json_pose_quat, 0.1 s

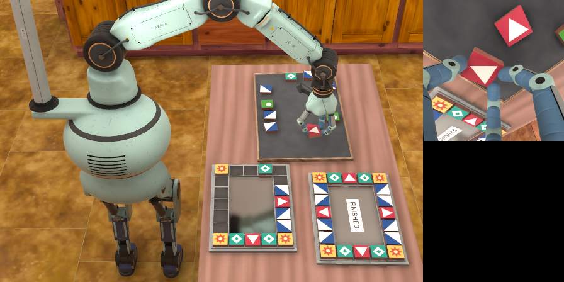R -60 -640 835, 1 -3 -100, 26 -97 3, 33, tips 0 -44 146, 12 8 146, -13 8 146. Base. Camera -1450 -435 2104, 72 7 -69, 6 -100 -4
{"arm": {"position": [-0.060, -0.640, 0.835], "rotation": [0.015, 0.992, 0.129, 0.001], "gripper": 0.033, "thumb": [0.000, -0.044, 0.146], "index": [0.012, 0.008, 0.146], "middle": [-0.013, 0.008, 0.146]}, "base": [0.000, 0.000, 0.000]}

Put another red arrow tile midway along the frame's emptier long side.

{"arm": {"position": [-0.098, -0.599, 0.839], "rotation": [0.011, 0.993, 0.116, 0.002], "gripper": 0.018, "thumb": [0.000, -0.035, 0.144], "index": [0.009, 0.003, 0.143], "middle": [-0.011, 0.003, 0.144]}}
